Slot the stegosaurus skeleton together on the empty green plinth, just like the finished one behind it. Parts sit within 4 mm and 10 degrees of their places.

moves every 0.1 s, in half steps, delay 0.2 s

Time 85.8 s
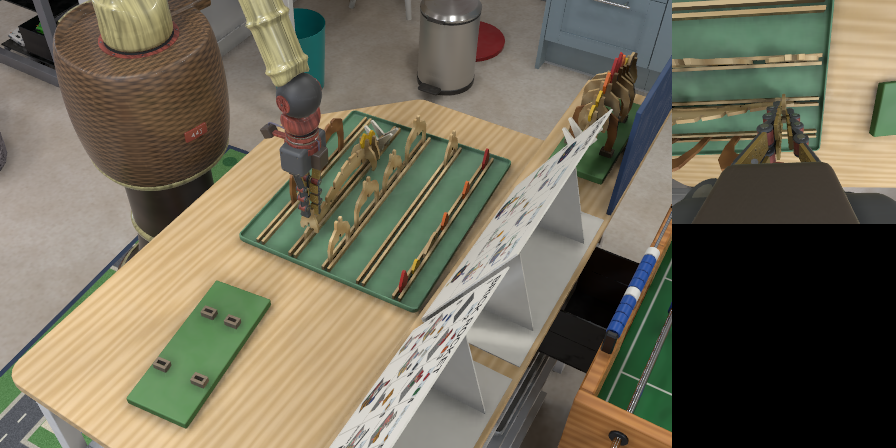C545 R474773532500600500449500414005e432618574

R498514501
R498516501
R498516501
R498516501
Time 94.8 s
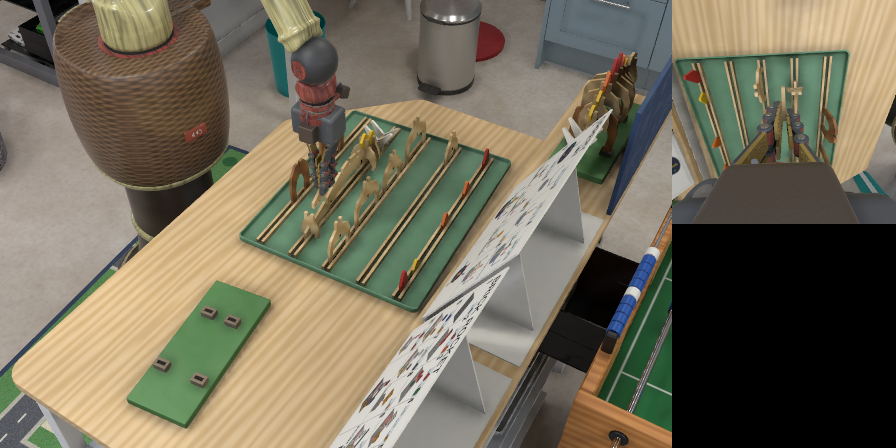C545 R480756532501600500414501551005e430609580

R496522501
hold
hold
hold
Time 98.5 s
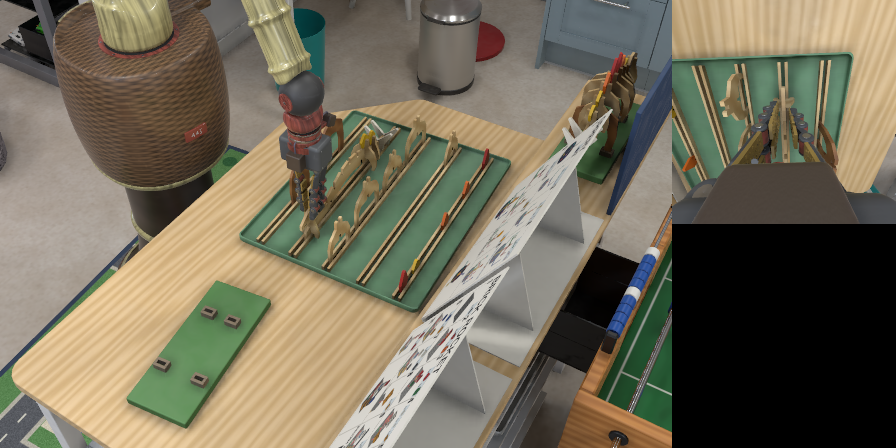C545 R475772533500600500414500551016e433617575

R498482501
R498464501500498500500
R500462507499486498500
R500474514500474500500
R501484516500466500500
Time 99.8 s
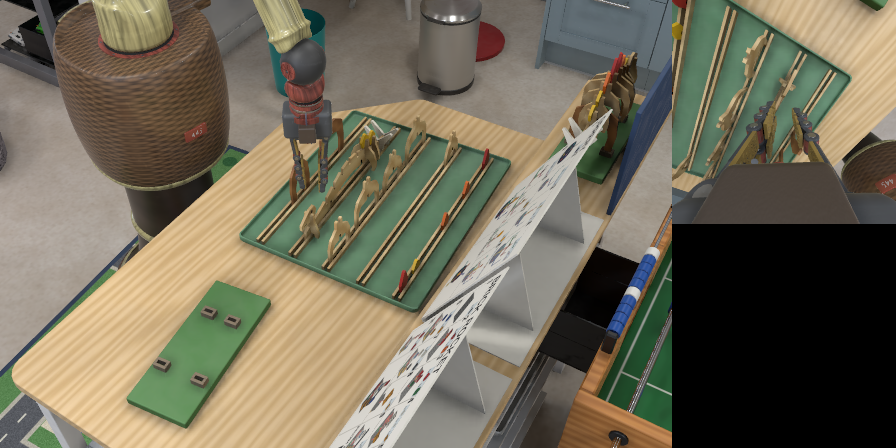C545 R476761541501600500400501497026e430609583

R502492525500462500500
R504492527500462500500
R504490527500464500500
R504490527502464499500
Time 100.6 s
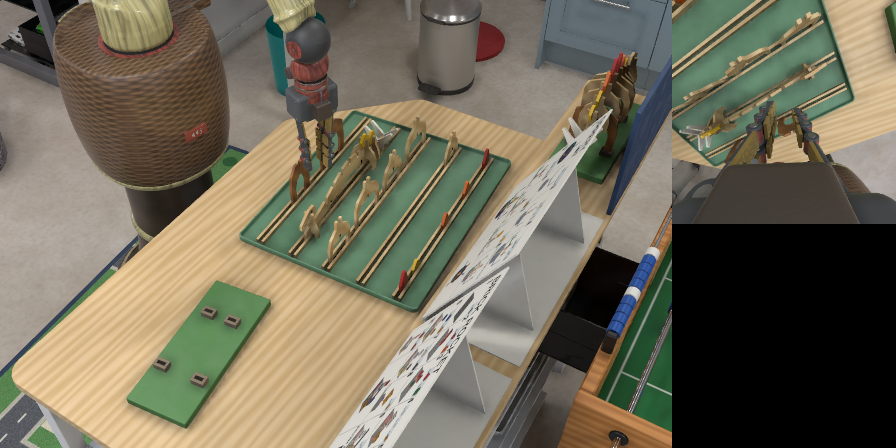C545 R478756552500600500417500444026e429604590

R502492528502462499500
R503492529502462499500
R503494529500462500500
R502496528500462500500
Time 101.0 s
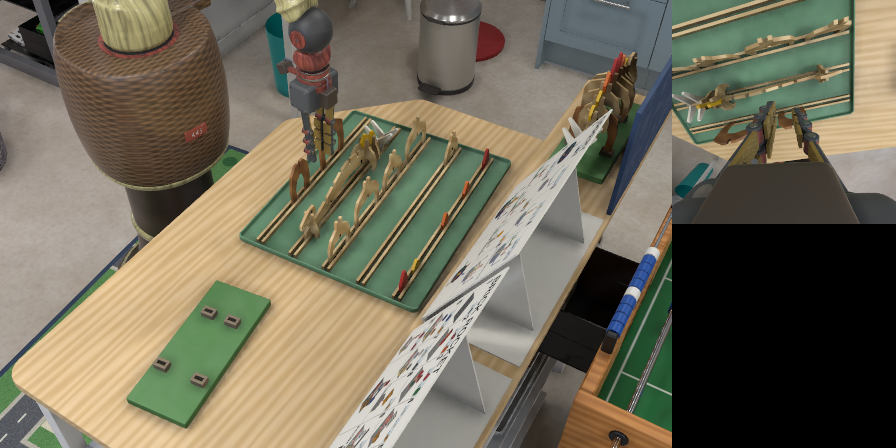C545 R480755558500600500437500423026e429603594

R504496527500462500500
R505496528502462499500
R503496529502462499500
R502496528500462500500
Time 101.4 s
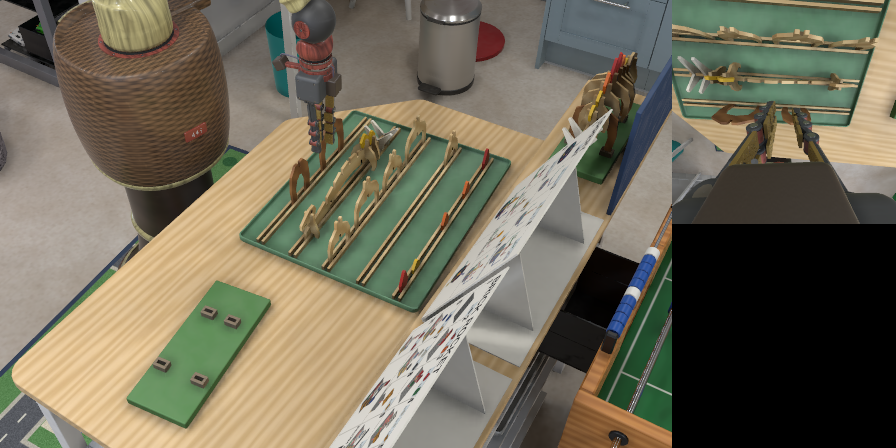C545 R481753564500600500461500408026e429601597

R502496528500462500500
R502496528500464500500
R502496528500464500500
R504498527502462499500
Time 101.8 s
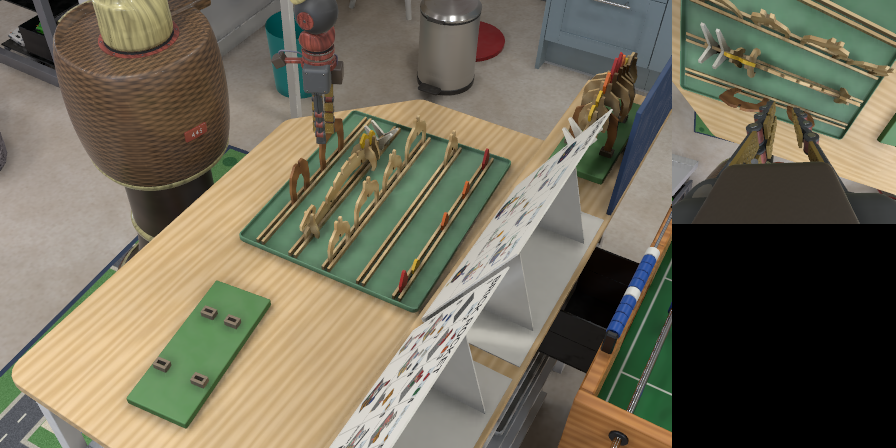C545 R482752570500600500489500401026e429600601

R504498527502462499500
R504500527500462500500
R501500526500462500500
R501500526500462500500
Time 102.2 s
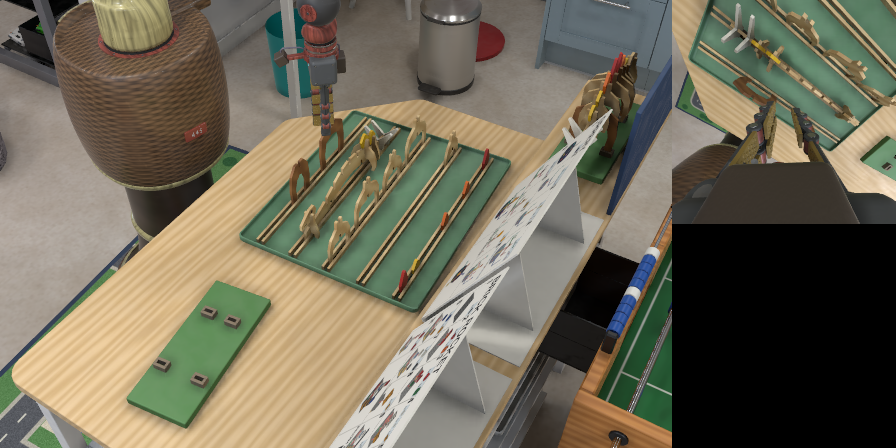C545 R483751576500600500517500401026e429599604

R502500525502462499500
R502500525502462499500
R501502523500462500500
R503502522500462500500
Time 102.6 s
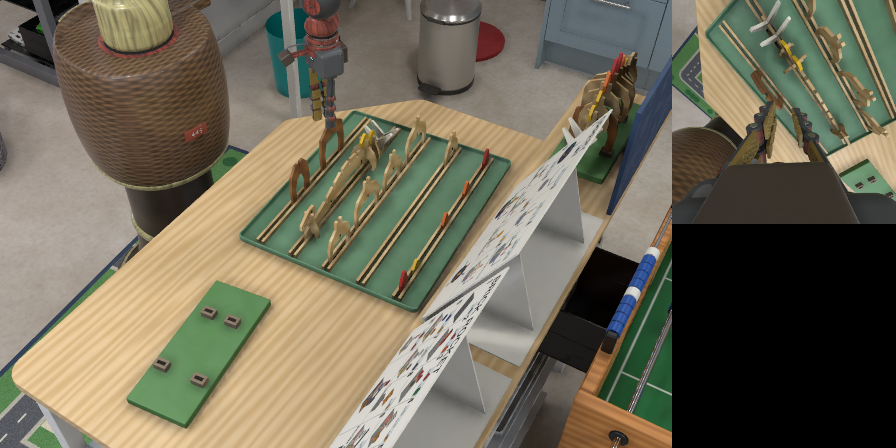C545 R484751581500600500544500410026e429598607

R503504522500462500500
R502504521502462499500
R501506519502462499500
R501506516500464500500
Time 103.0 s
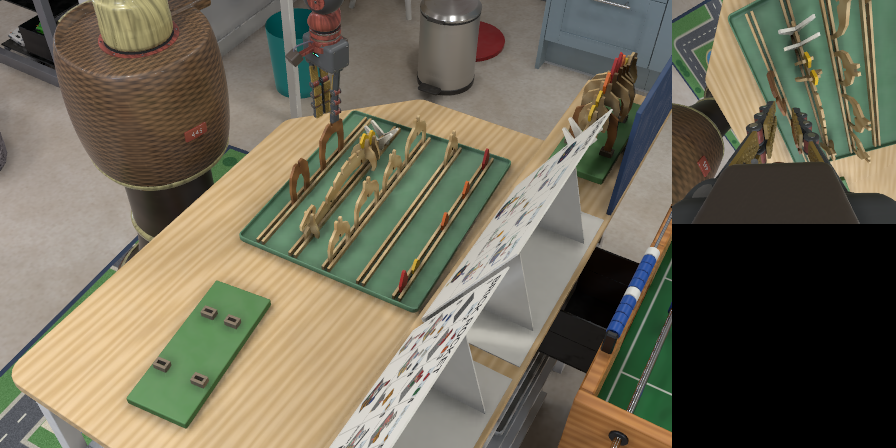C545 R485752586500600500568500427026e430598609

R500508514500468500500
R500514514502478499500
R498518511502488499500
R497514507
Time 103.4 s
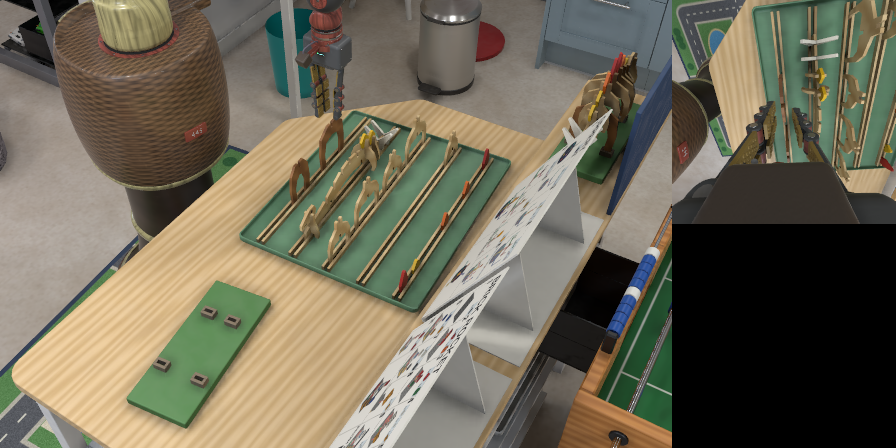C545 R486753589500600500584500446026e431599611

hold
R498502501500500500500
hold
hold
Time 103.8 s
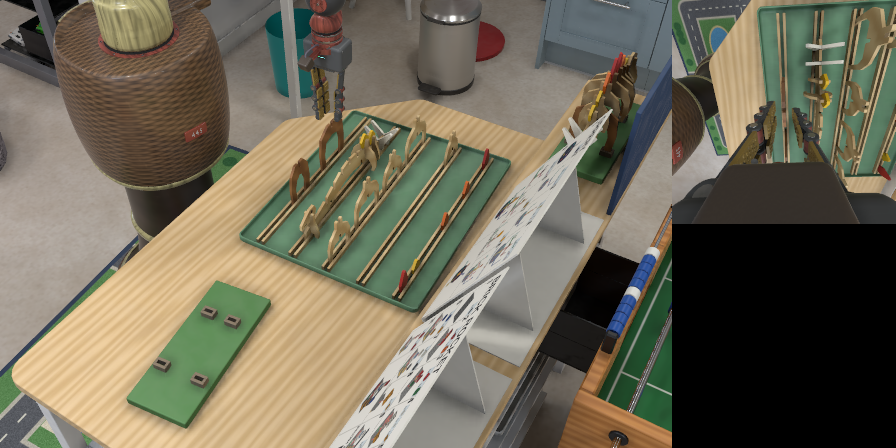C545 R486756591500600500586500449026e432600611

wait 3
R497510499499500498500
R496522498
R496536498
R499540498
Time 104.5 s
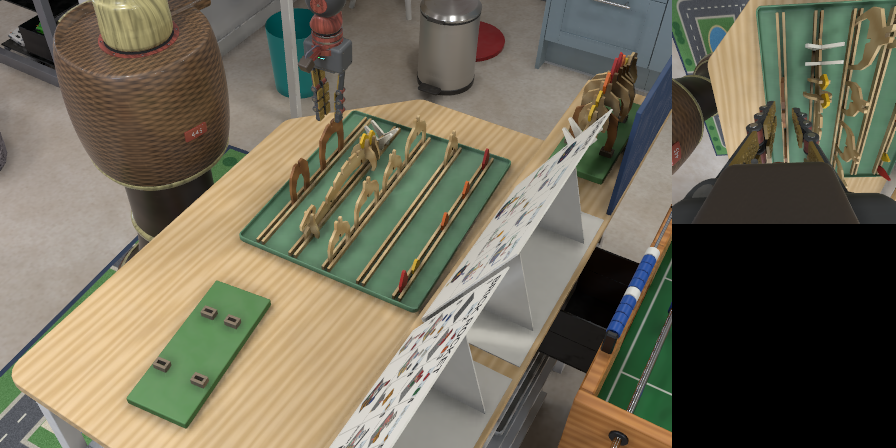C545 R486757591500600500586500449026e433600611

R498536501
R498524501501500497500
R497512499
hold
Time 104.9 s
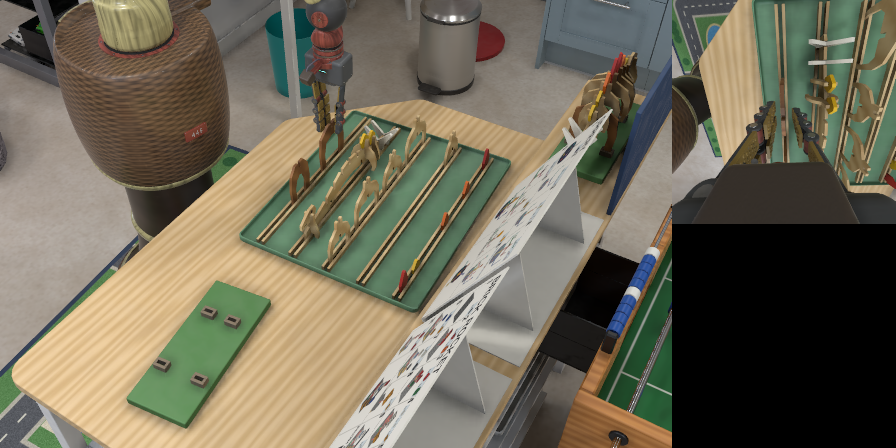C545 R486765590500600500586500449026e437605609

hold
R498502501500500500474
hold
R497500499
hold
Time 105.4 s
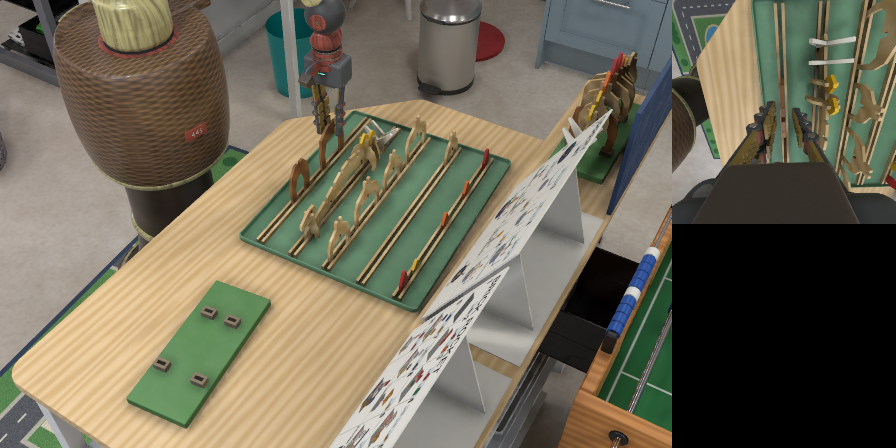C545 R486765590501600500586499449026e438606608

hold
hold
hold
hold
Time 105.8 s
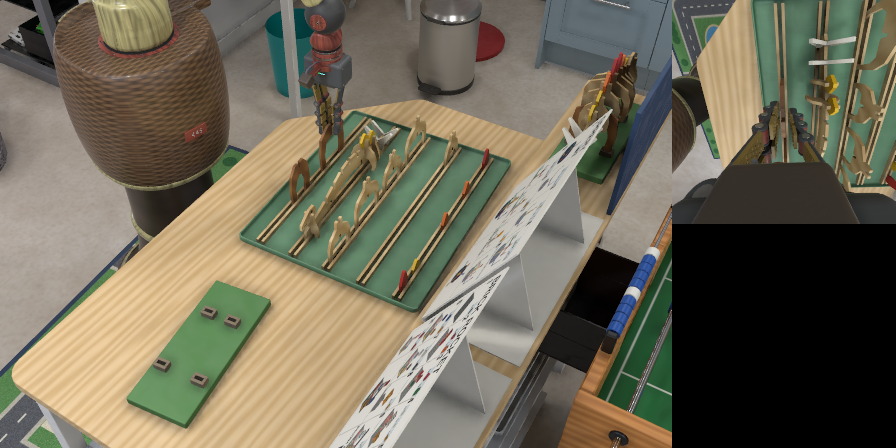C545 R486765590501600500586499449011e438606608

hold
hold
hold
hold
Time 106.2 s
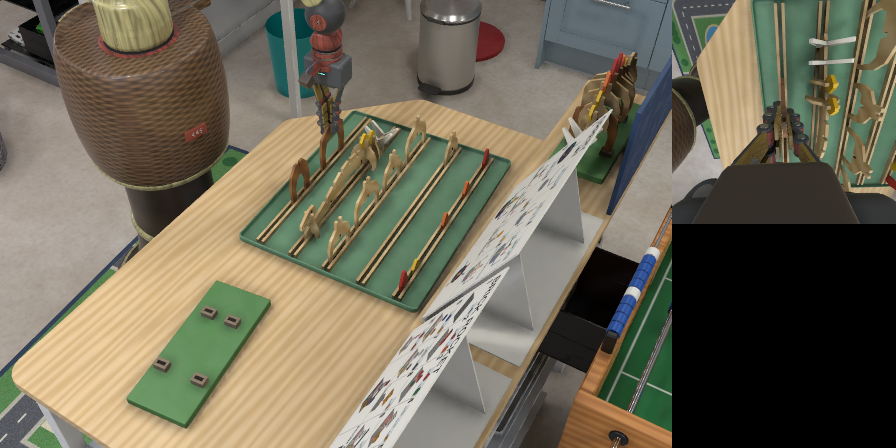C545 R486765590501600500586499449005e438606608

R498484501
R497462499
R495434496
R492414488500502500500
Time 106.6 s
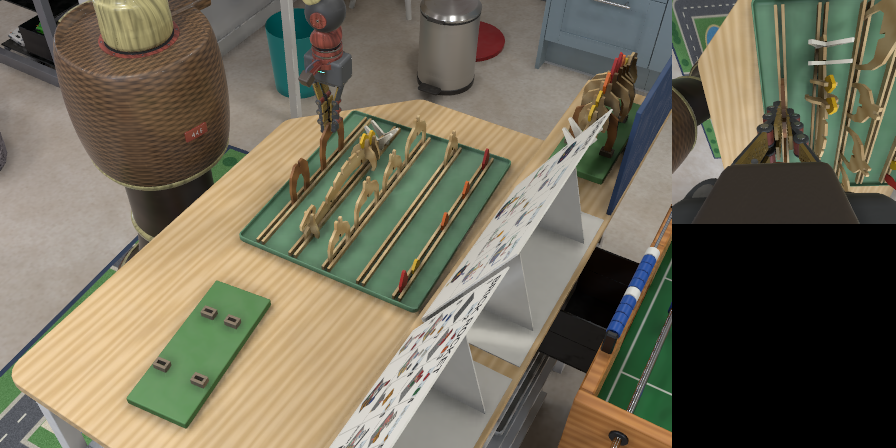C545 R486763590501600500586499449005e437605609

R485408471500510500500
R477412455500520500500
R469426437501528502500
R464438423499530503500
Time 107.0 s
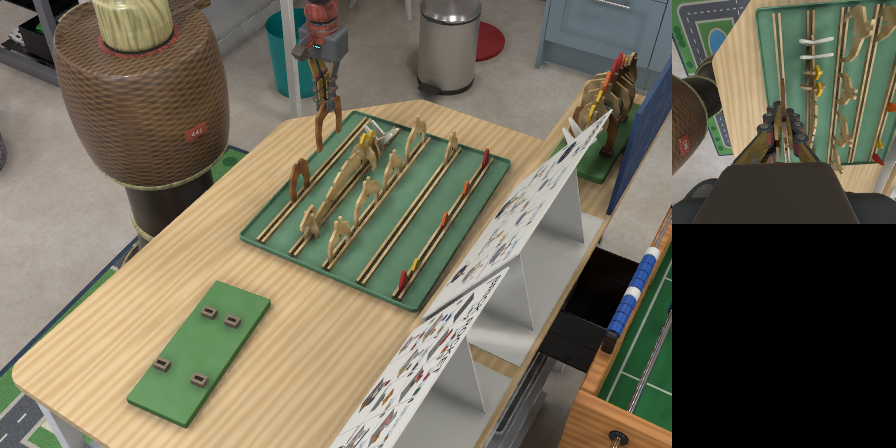C545 R484745586502600500583498445005e426595611

R459454414499530503500
R455464409498530501500
R453476406498530501500
R452482405498528501500
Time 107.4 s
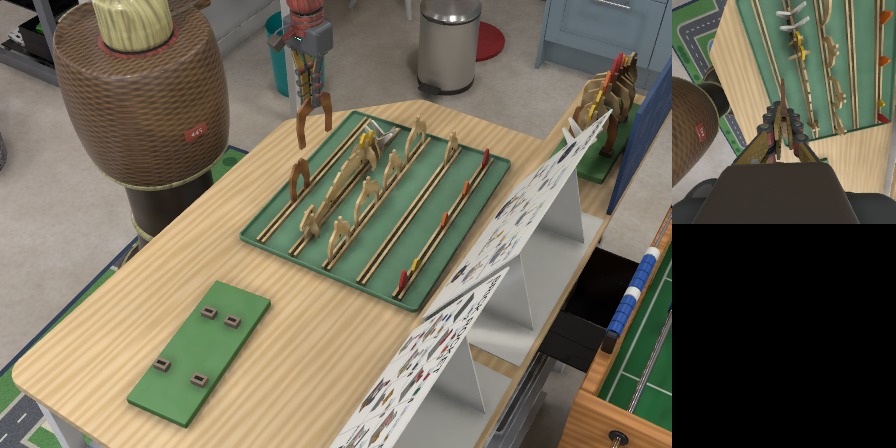C545 R477733570501600501570499428005e415589609

R452488402498526501500
R452494402498526501500
R452500402498528501500
R451504403498526501500
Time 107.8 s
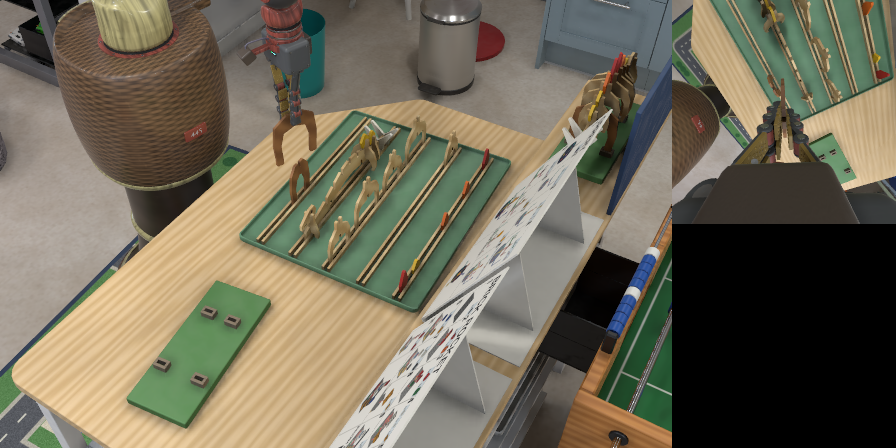C545 R467729549501600500554500416005e411588602

R451508403498526501500
R452510402498526501500
R453514403498526501500
R452516405498524501500
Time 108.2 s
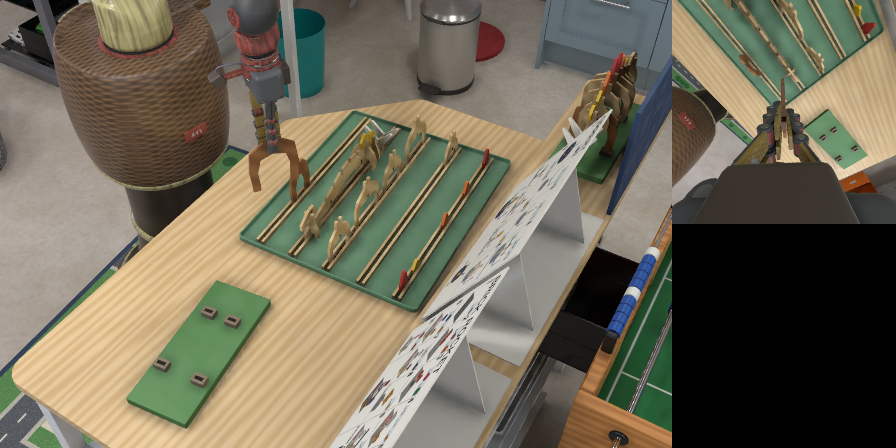C545 R457729528501600501536500407005e409591592

R452518405498524501500
R453518403498524501500
R453522403498526501500
R452524405498526501500
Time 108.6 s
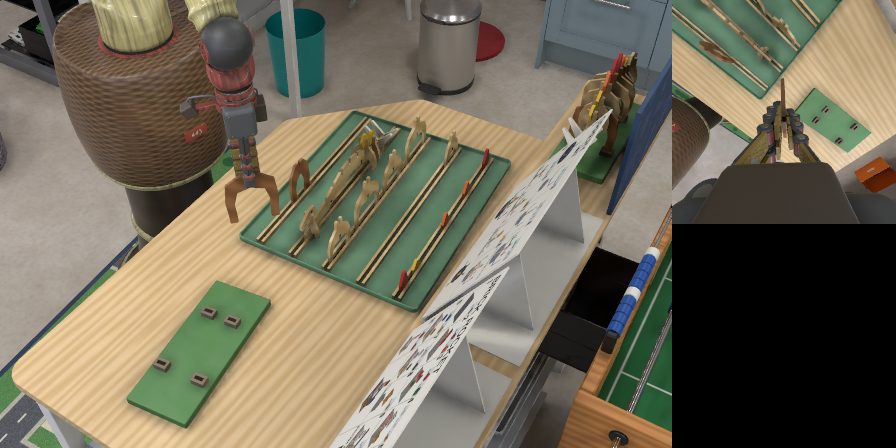C545 R448732508501600501519501402005e407596579

R453526406498526501500
R454526408497526502500
R456530407497526502500
R454532408497526499500
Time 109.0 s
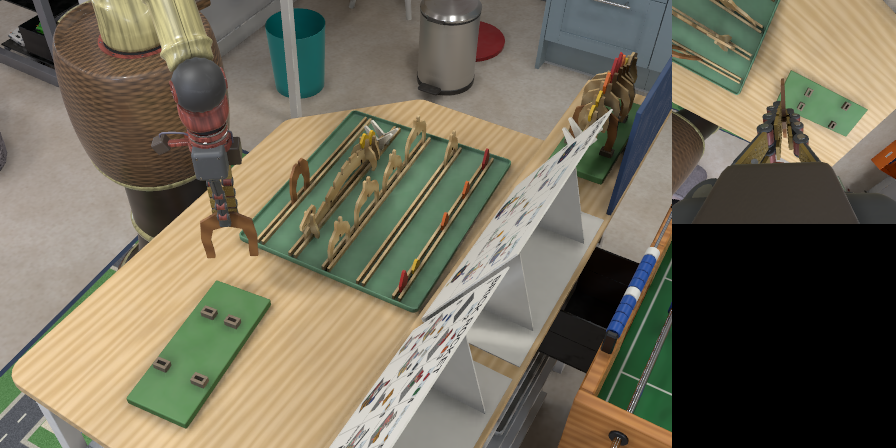C545 R438737487500600501500501400005e405604566

R454534408497526499500
R454534408498526501500
R456538411498528501500
R459542412497530499500
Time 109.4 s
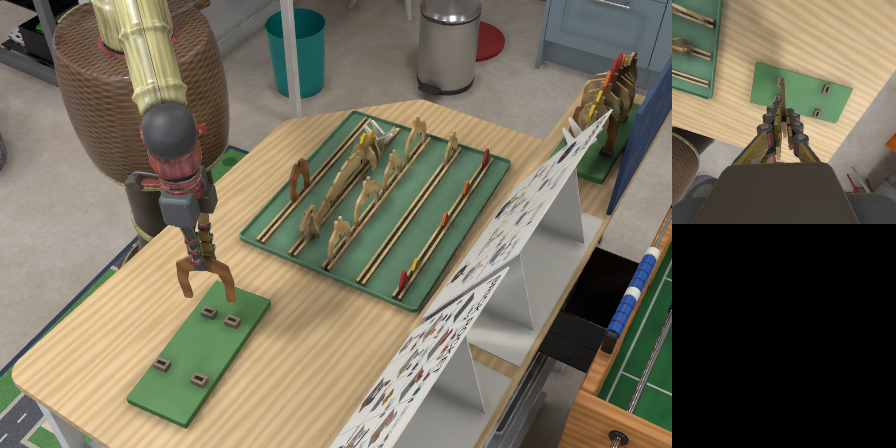C545 R429743467500600501482501402005e402615552

R462544419497530499500
R464544430498528501500
R476540451498518501500
R486534473
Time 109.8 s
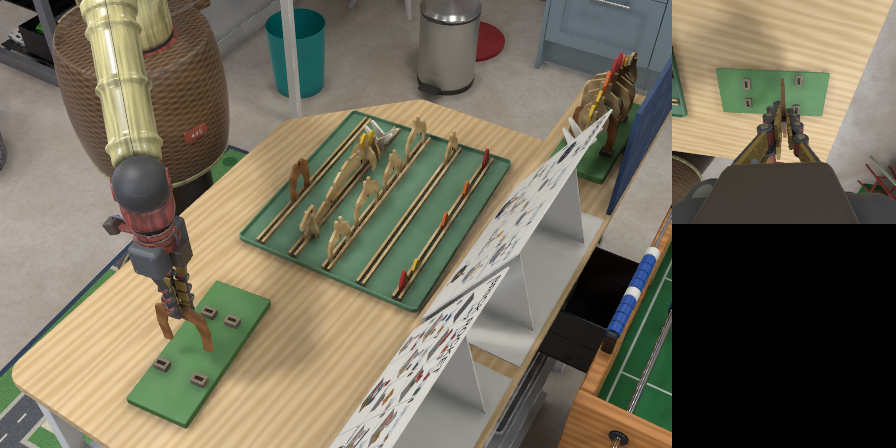C545 R420751449500600501461501408005e399631539

R494518492497502499500
R498506501
hold
hold
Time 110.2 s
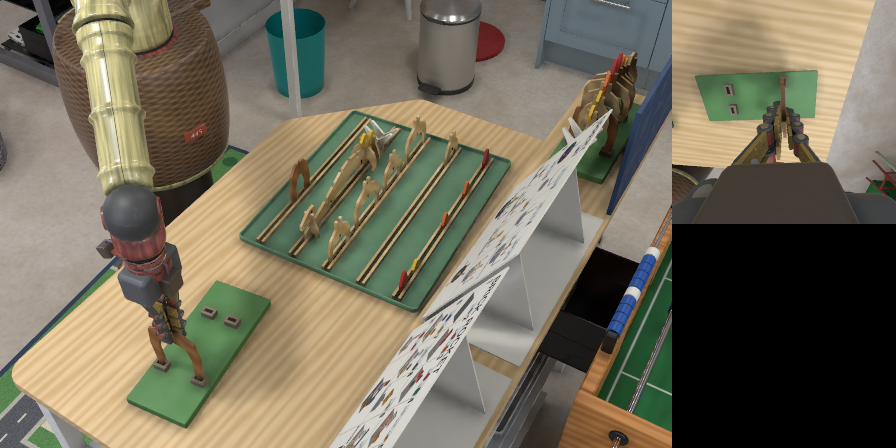C545 R418757443500600500456500410005e398640534

hold
hold
R502500503
R503500505
hold
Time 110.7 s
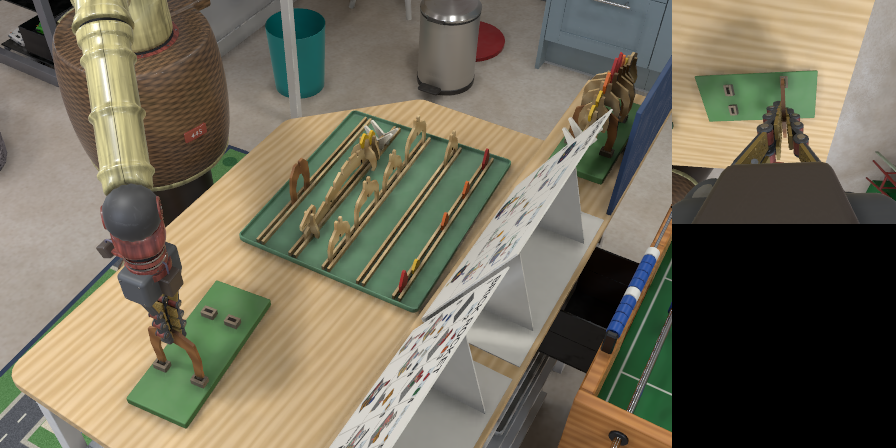C545 R418757443500600500456500410005e398640534

hold
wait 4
R498500504
R496504501
R494506502
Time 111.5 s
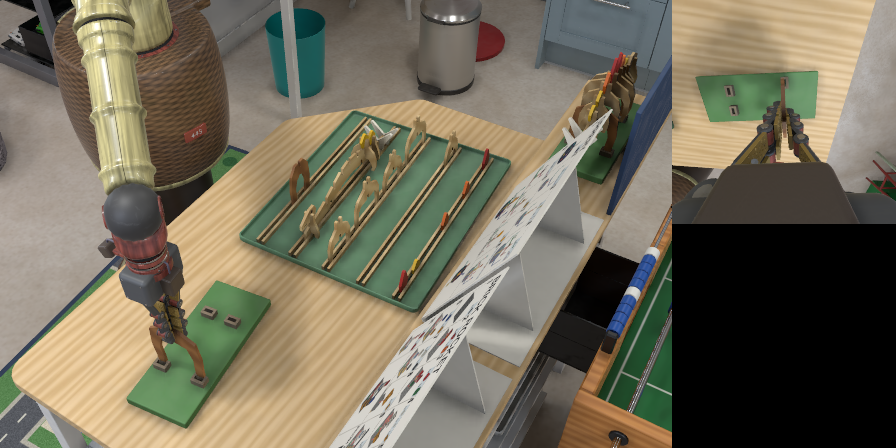C545 R418757443500600500456500410005e398639534

R494508502498500501500
R497508502
R499508503
R499510503
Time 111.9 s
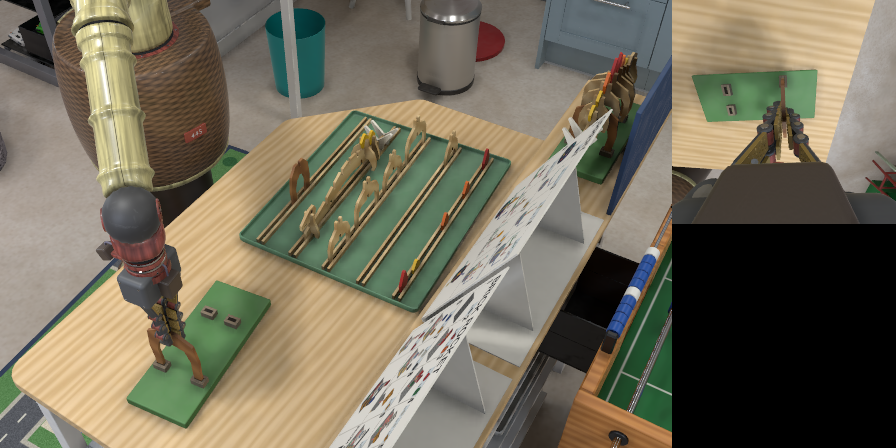C545 R417758443500600500456500410005e397640534

R499510503
R499512503
R499512503
R499514503
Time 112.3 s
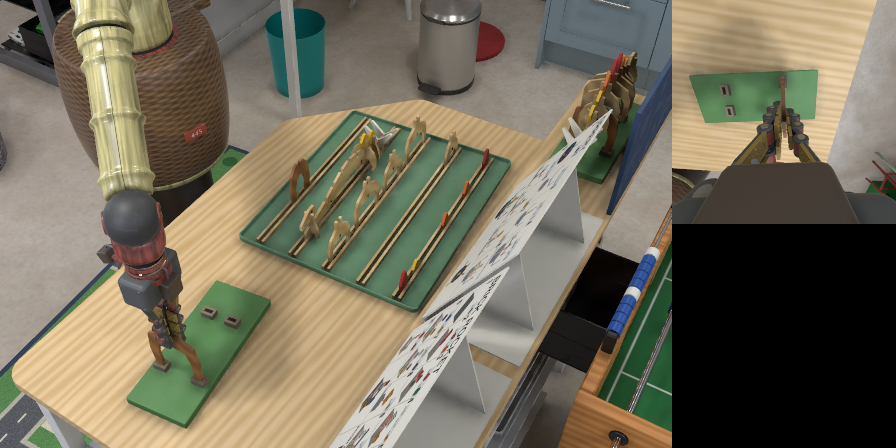C545 R417760443500600500456500410005e397641533

R499514503
R501512504
hold
hold
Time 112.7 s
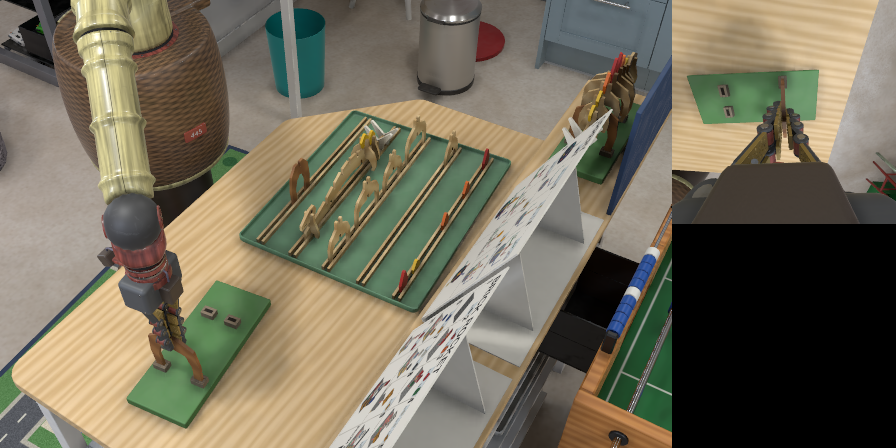C545 R417762443500600500456500410005e397642533

R499506503
R499502503500500500510
hold
hold
hold
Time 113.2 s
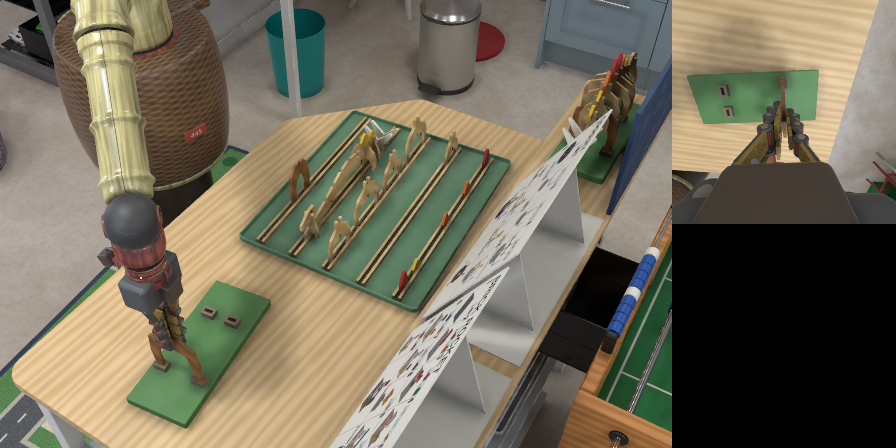C545 R417762443500600500456500410005e397642533

R501500504
hold
hold
hold
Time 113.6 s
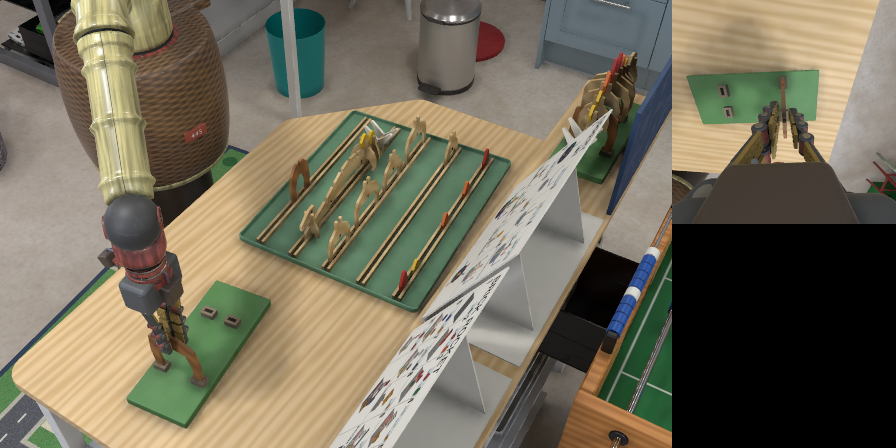C545 R417762443500600500456500410016e397642533

R501482502
R501460504
R504432509500504500500
R509422523500510500500
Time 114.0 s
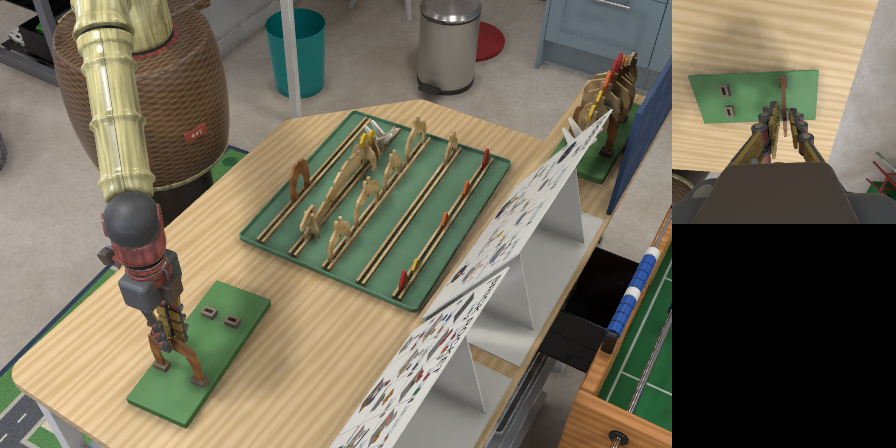C545 R417760443500600500456500410016e397641533

R515428540500520500500
R522446557501530502510
R531462571501536502500
R535474580500538500500
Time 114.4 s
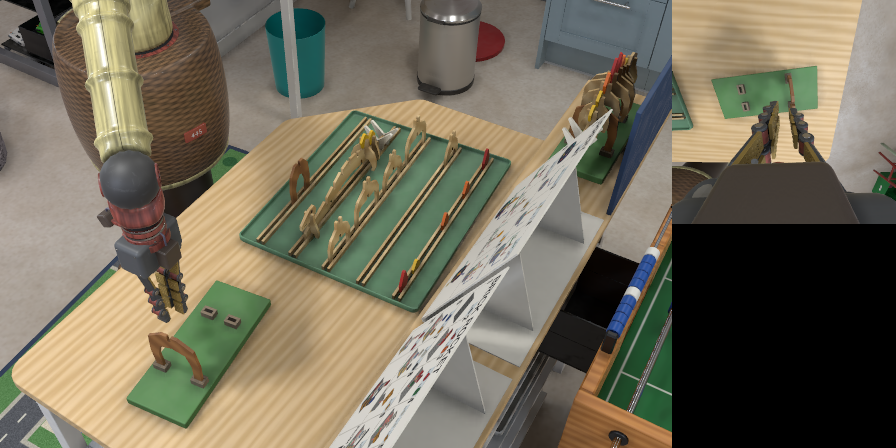C545 R419745449500600499446499416016e397630539

R538480588502538499500
R540486594503538501500
R542492597503536501500
R543498602502536499500
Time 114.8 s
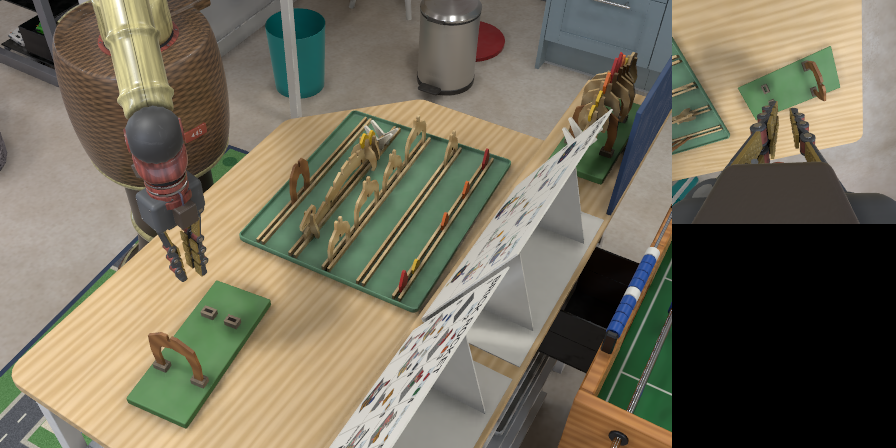C545 R427739466500600499425499434022e400616550

R543500602502536499500
R543504602503536501500
R543506602503536501500
R543510599502534499500
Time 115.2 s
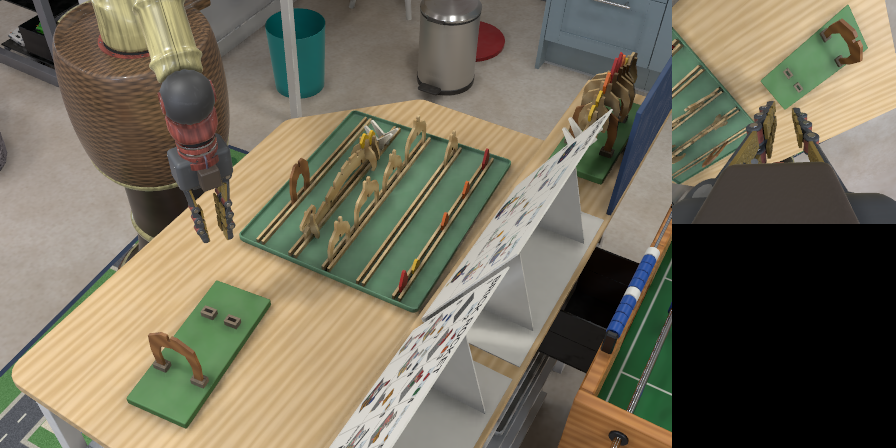C545 R436738487500600499410500456026e404607563

R543512599502534499500
R542514600502534499500
R542516600502534499500
R540518598502536499500
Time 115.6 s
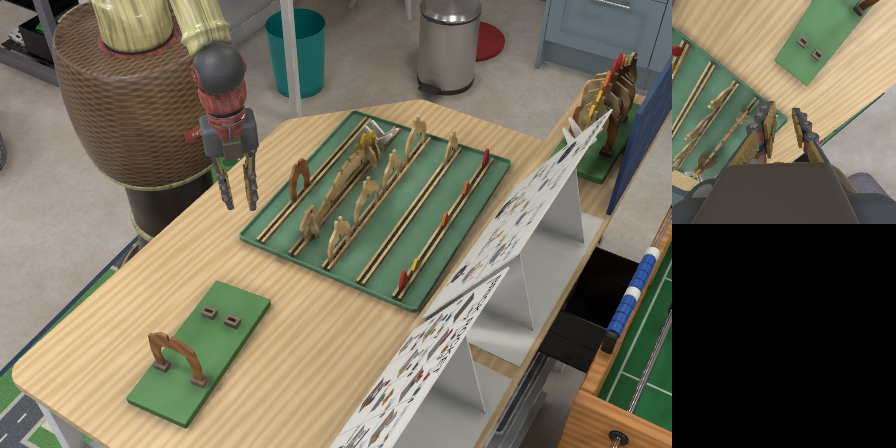C545 R446741508500600500402500481026e408601574

R542522597502536499500
R542524597502536499500
R541526596502536499500
R539528592502536499500
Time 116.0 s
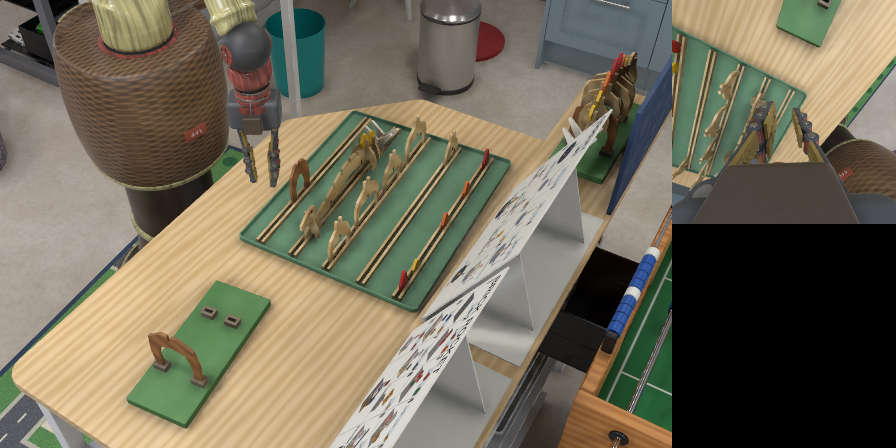C545 R455745529500600500400500507026e412598583

R535530590502536499500
R535532583502538499500
R530532572502536499500
R525532558501532497500
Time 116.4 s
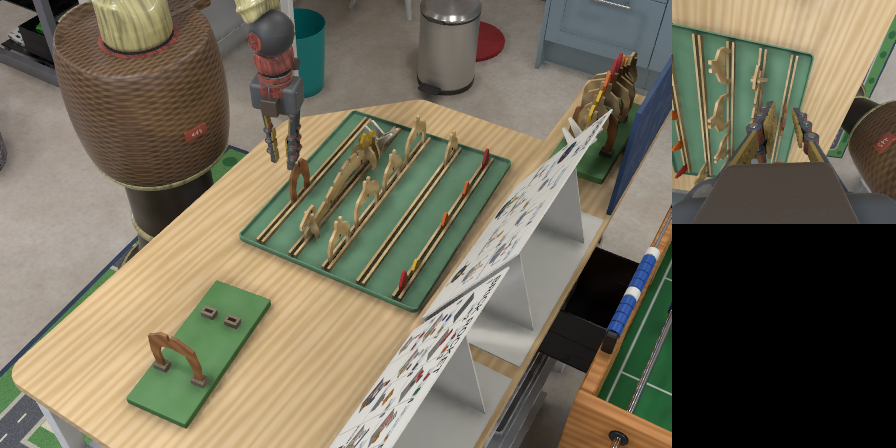C545 R463750549500600500406500534026e418598591

R517532542501520497500
R508530526
R503520512
hold
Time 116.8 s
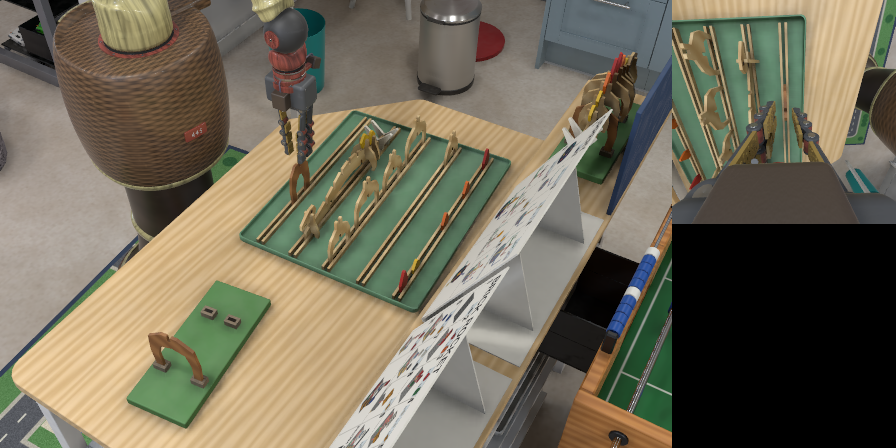C545 R468757560501600500414501551026e423600595

R497500499500500500500
hold
hold
hold
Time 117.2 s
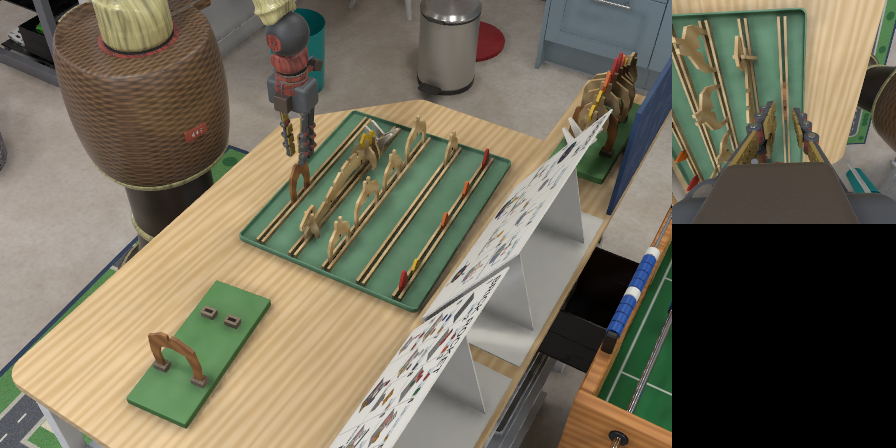C545 R469759561501600500414501551026e425601594

hold
hold
R494502499
hold
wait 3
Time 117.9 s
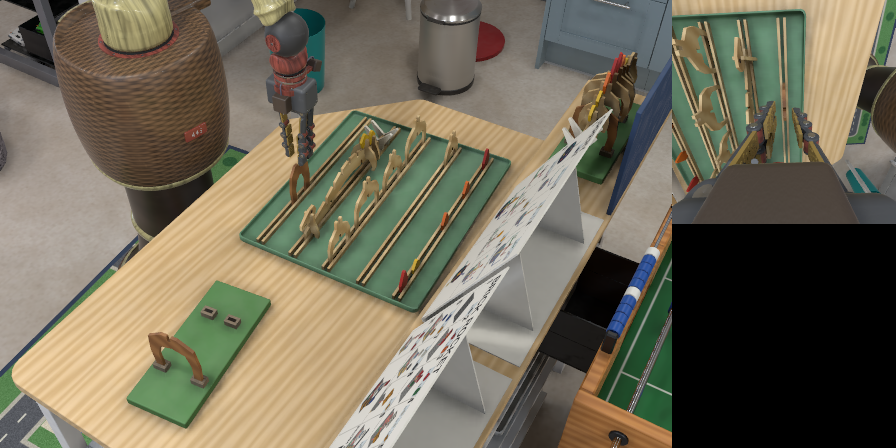C545 R468759561501600500414501551026e425601594

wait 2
R498510501
R498522504
R498536504
R498542501
R497536499
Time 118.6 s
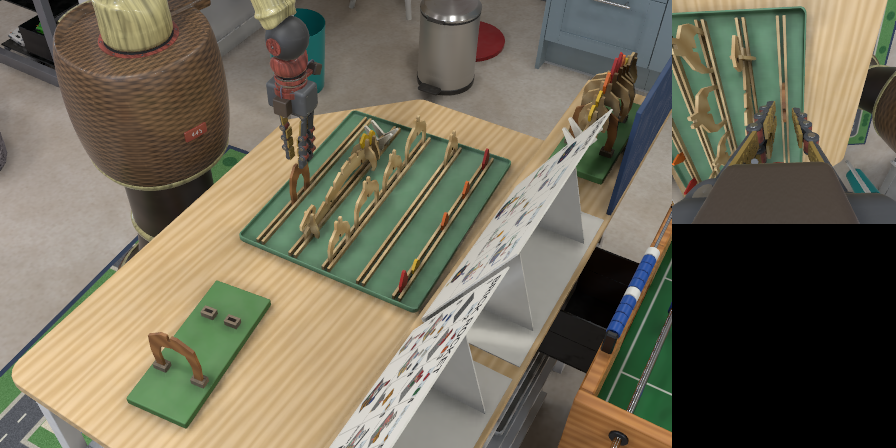C545 R468762561501600500414501551026e426603594

R497524499500500500500
R498512501
hold
hold
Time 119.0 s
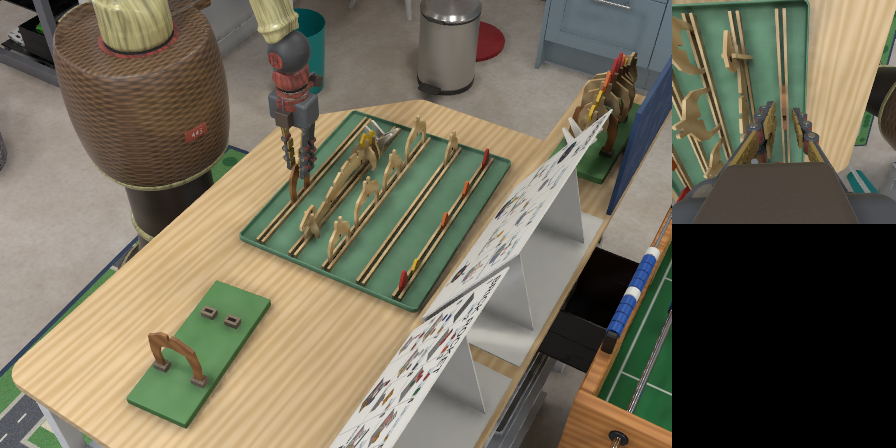C545 R468769561500600500414500551026e429607591

R496502501500500500474
R497502499
hold
hold
hold
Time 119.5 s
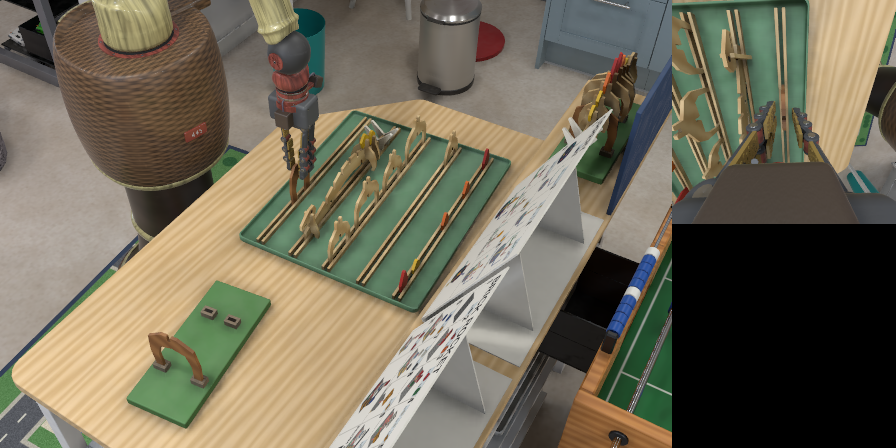C545 R468769561500600500414500551026e430608590

hold
hold
hold
hold
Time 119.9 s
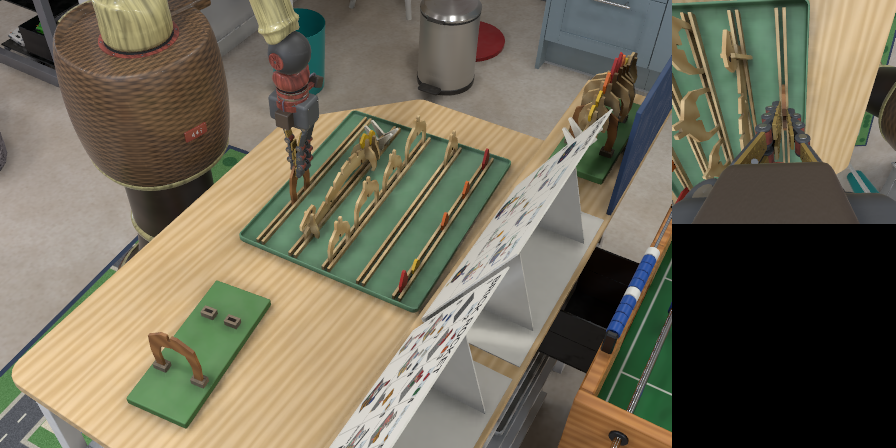C545 R468769561500600500414500551006e430608590

hold
hold
hold
R498482501
